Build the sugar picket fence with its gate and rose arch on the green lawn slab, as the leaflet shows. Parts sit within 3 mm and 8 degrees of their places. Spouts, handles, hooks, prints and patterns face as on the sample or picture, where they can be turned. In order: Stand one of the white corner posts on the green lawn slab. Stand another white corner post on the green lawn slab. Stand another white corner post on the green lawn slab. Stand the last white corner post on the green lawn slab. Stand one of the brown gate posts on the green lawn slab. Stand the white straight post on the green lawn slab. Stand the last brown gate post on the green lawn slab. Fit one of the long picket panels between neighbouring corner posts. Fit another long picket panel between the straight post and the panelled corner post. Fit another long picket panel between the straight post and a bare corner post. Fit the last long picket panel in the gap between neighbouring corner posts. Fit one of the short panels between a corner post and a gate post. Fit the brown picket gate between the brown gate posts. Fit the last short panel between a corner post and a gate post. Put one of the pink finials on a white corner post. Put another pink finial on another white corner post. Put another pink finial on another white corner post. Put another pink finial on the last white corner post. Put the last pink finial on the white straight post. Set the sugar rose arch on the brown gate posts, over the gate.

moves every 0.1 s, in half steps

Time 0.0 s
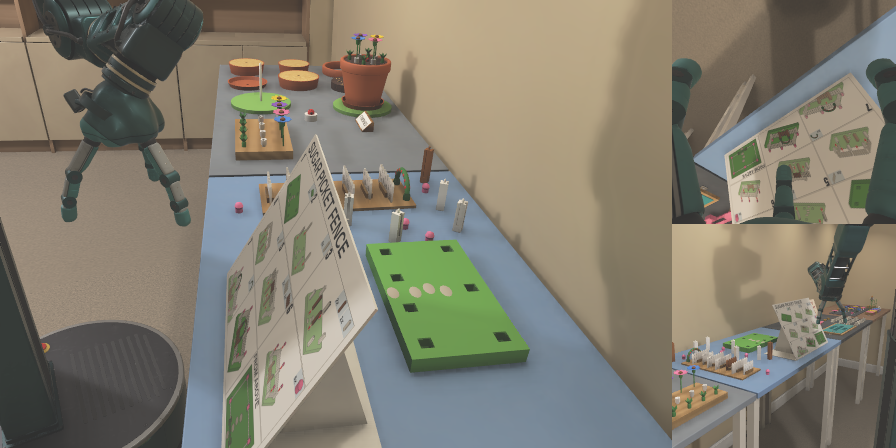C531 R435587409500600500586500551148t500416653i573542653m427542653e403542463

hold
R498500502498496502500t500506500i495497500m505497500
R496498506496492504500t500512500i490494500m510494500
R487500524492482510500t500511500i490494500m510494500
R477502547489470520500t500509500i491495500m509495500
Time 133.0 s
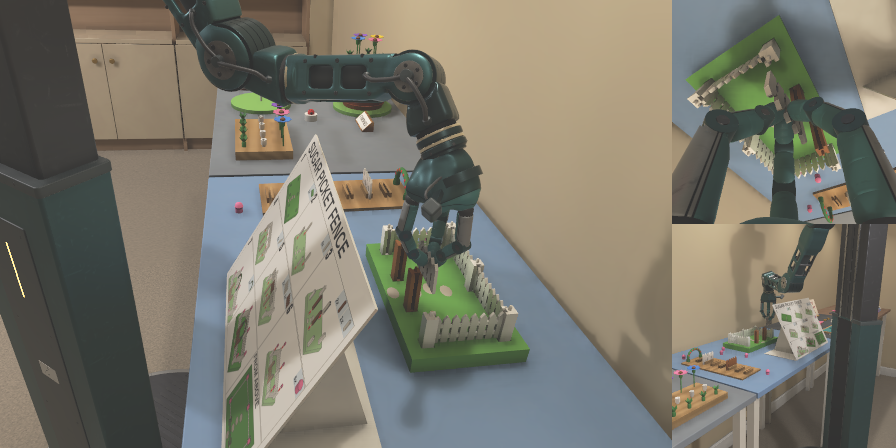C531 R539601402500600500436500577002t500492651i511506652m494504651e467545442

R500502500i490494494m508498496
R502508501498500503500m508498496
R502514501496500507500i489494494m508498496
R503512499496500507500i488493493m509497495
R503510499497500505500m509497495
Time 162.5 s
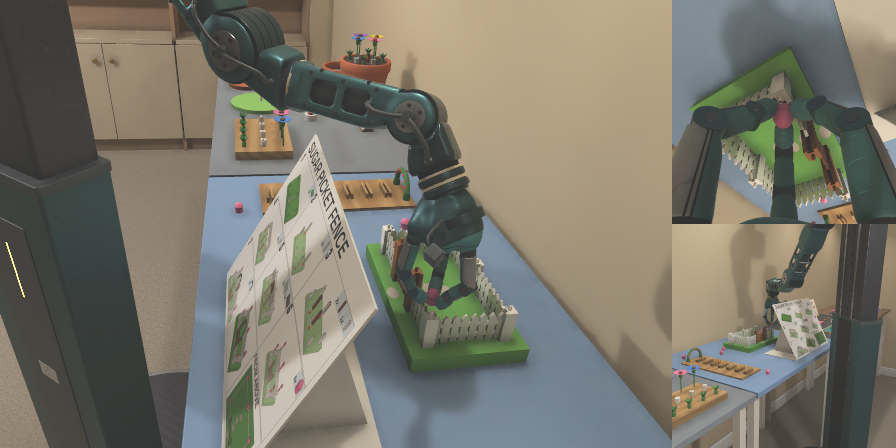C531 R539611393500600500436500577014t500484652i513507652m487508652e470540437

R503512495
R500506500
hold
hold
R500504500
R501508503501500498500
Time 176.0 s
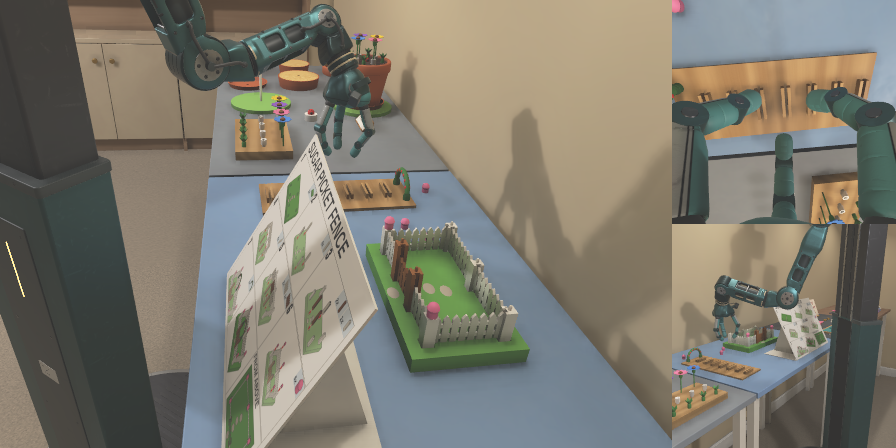C531 R507605507493599489408498539047t500468653i527516653m473516652e443557480

R379508618504458500500
R372506602504458500500
R366504589504458500500
R360504572504458500500
R356502558504458500500
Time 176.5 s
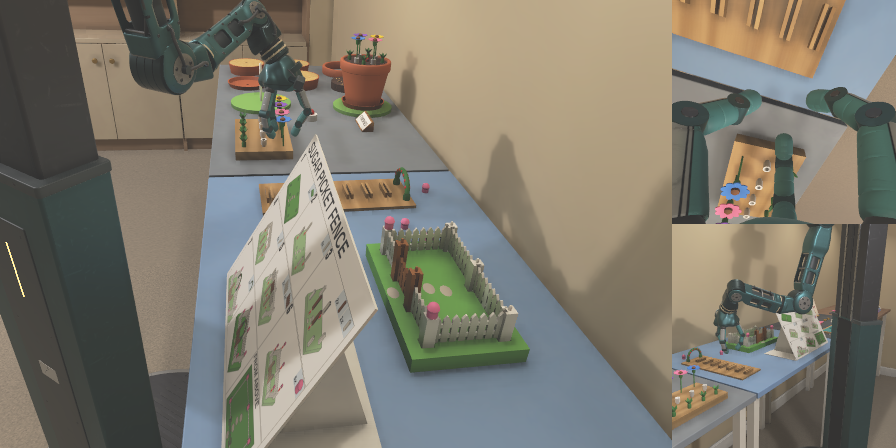C531 R470606534499600491400499497047t500468653i527516653m473516652e428560480

R357500540504458500500
R358500527505458503500
R357500512505458503500
R362498499505458503500
R366496485505458503500
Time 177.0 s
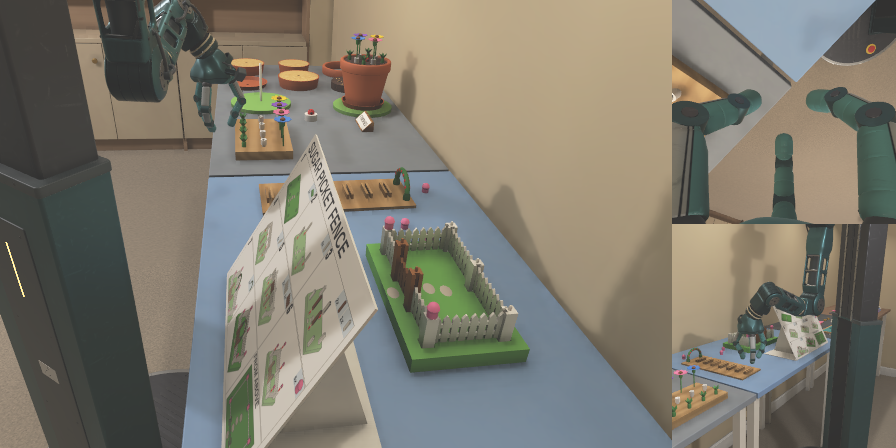C531 R433605538502600495408500460047t500468653i527516653m473516652e420561471

R373496473502458504500
R380496464502458504500
R387494456502458504500
R397492446502458504500
R408492440502460504500
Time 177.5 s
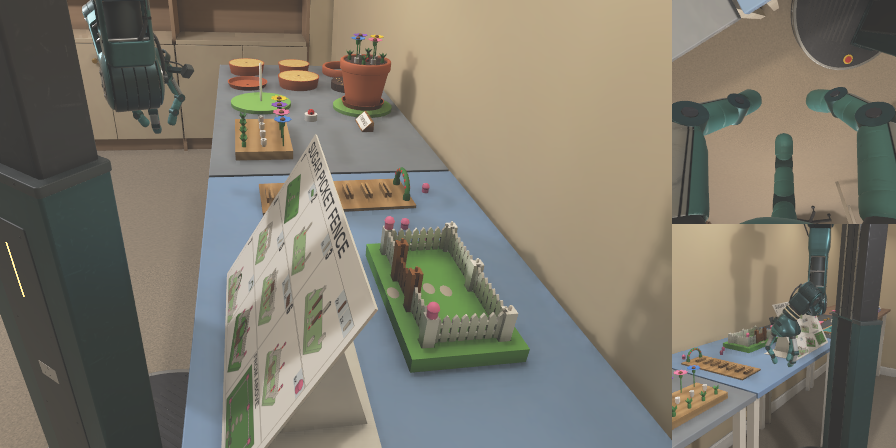C531 R403604527503600498430501429047t500468653i527516653m473516652e421562461

R424492440501464505500
R440494445501468505500
R458498457500476504500
R475500472501484503500
R486502488501492503500
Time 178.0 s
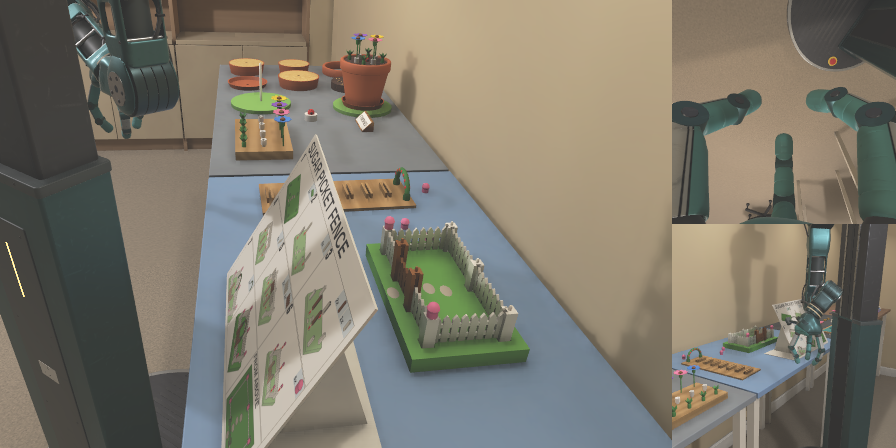C531 R391602516501600501448501415047t500468653i527516653m473516652e427561456

R494502494
R498502499
hold
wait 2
B500500499
B500500494
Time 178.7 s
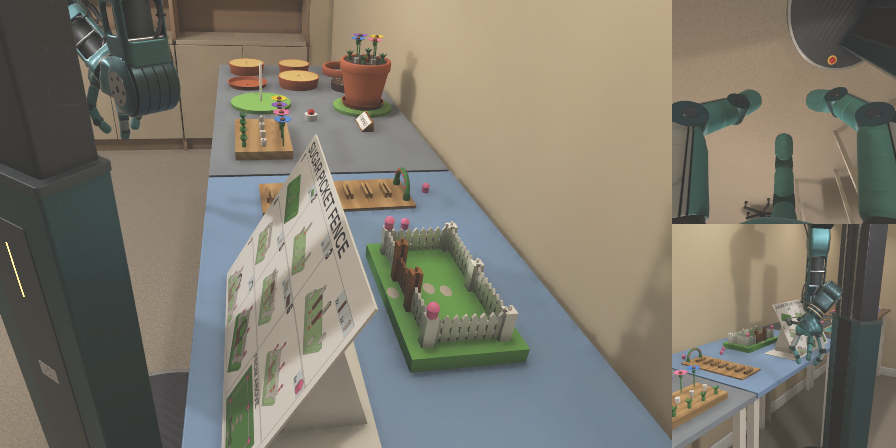C531 R391603516500600500448500415047t500468653i527516653m473516652e427561455

B500500486
B500500477
B500500470
B500500464
B500500457
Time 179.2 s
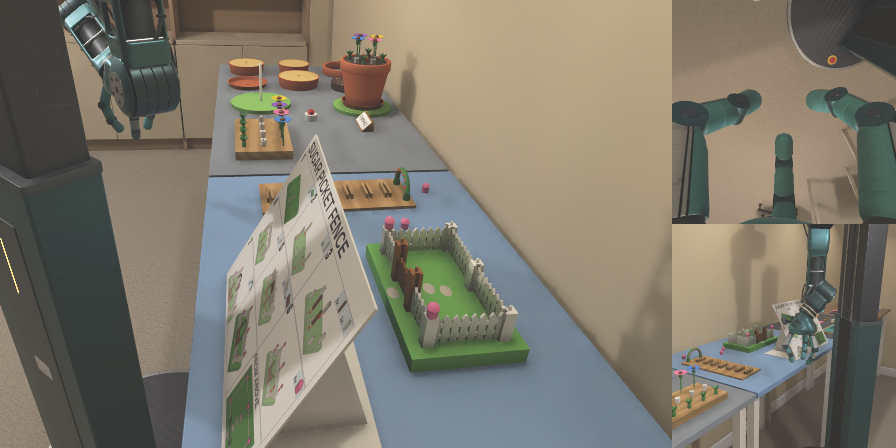C531 R398603517500600500440500420047t500468653i527516653m473516652e428561454

B500500451
B500500444
R503500499 B500500439
B500500434
B500500429
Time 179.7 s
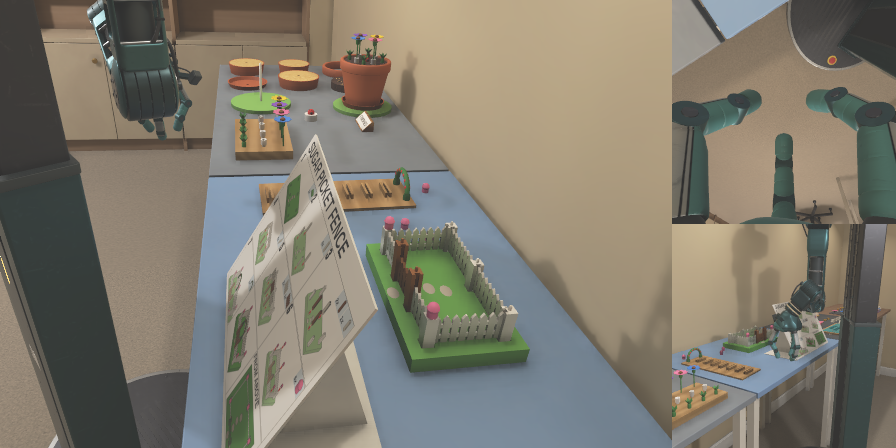C531 R414603518500600500424500435047t500468653i527516653m473516652e429561450

B500500425
B500500422
B500500418
B500500416
B500500413
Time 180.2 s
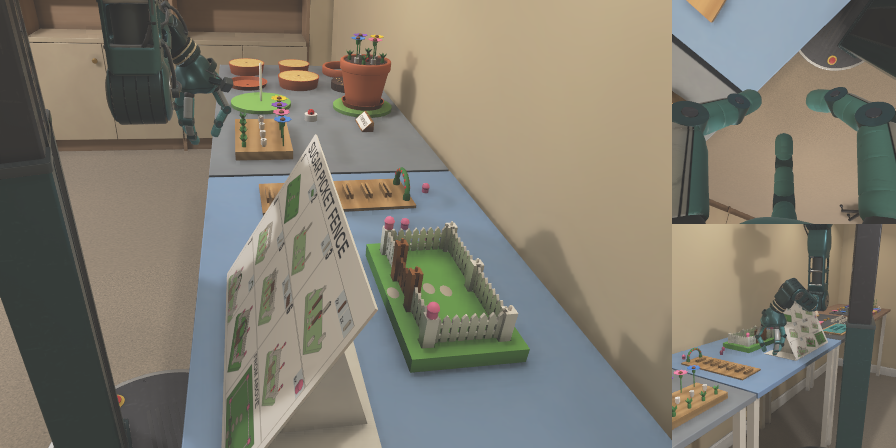C531 R432603514500600500410500457047t500468653i527516653m473516652e430561444

B500500412
B500500412
B500500413
B500500414
B500500415
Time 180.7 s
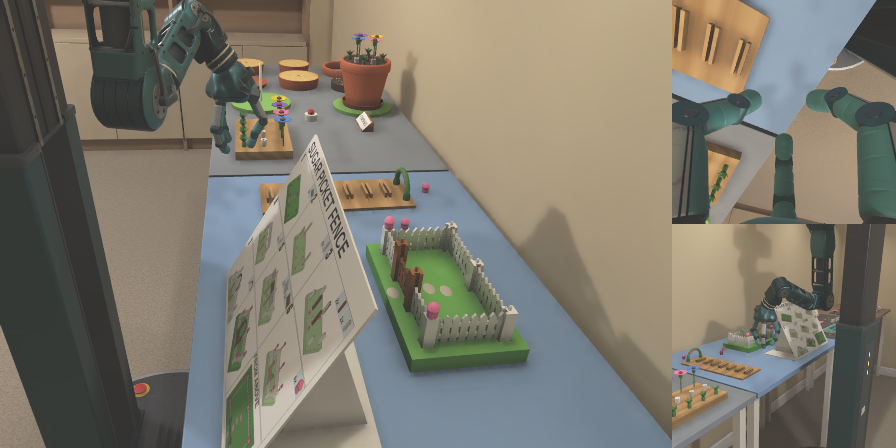C531 R454603502500600500400500491047t500468653i527516653m473516652e428561437

B500500417
B500500420
B500500424
B500500428
B500500431
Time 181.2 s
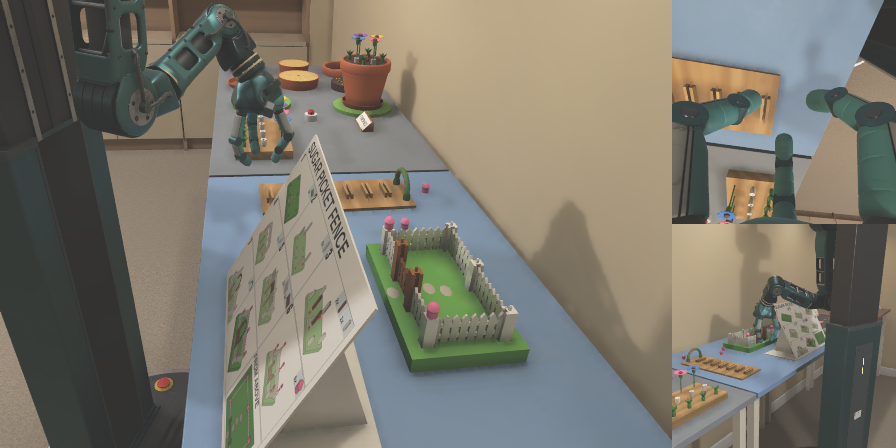C531 R468603487500600500402500519047t500468653i527516653m473516652e425561432

B500500437
B500500443
B500500449
B500500455
B500500461
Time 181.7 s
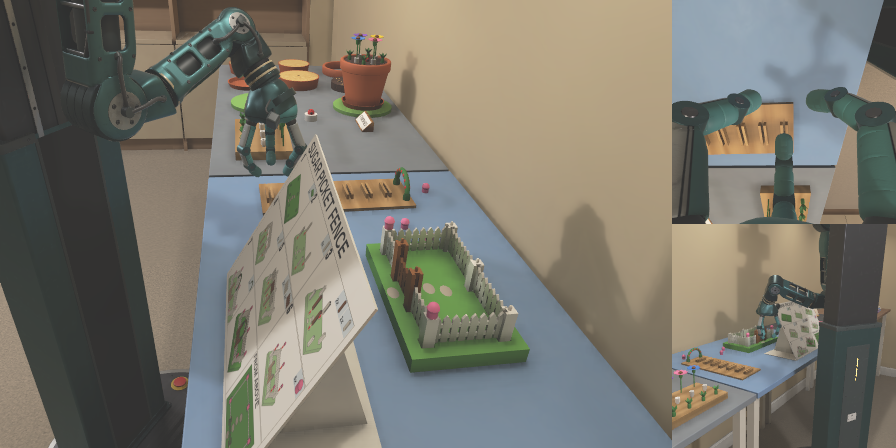C531 R475603475500600500407500538047t500468653i527516653m473516652e422561430

B500500469
R500500503 B500500476
B500500483
B500500490
B501500499
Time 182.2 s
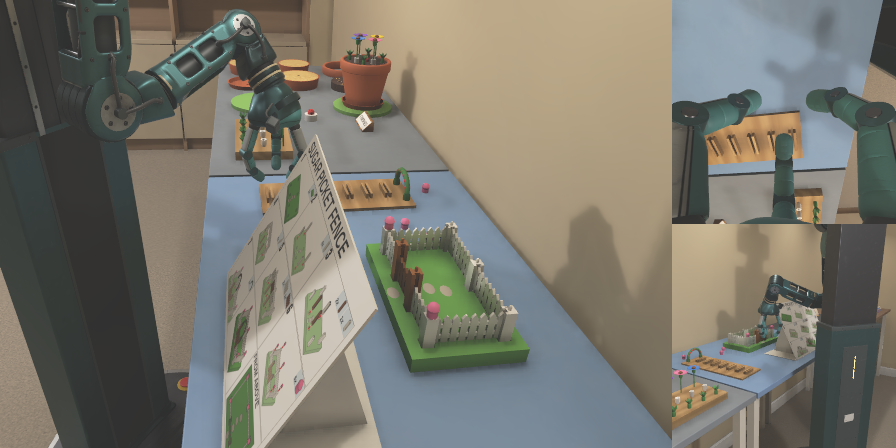C531 R477603471500600500410500544047t500468653i527516653m473516652e420561429

B504500511
B510500525
B515501539
R503502500 B520501551
B524501560
